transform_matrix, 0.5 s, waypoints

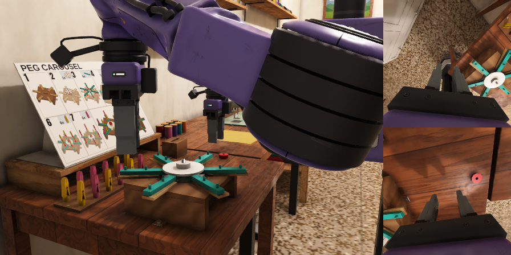R 396 -171 100, -1 1 -100, -4 -100 -1, 46. L 353 376 218, 0 0 -100, 41 -91 0, 28. Base. Camera 69 793 346, 38 -90 -21, -92 -39 -1
right matrix: 0.999 -0.041 -0.008 0.396 -0.041 -0.999 0.011 -0.171 -0.008 -0.010 -1.000 0.100; gripper: 0.046
left matrix: 0.911 0.412 0.001 0.353 0.412 -0.911 0.000 0.376 0.001 0.000 -1.000 0.218; gripper: 0.028
base: 0.000 0.000 0.000

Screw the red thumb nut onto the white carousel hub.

right matrix: 0.999 -0.034 -0.003 0.402 -0.034 -0.999 -0.001 -0.270 -0.003 0.001 -1.000 0.039; gripper: 0.047
left matrix: 0.911 0.412 0.001 0.353 0.412 -0.911 0.001 0.376 0.001 -0.001 -1.000 0.218
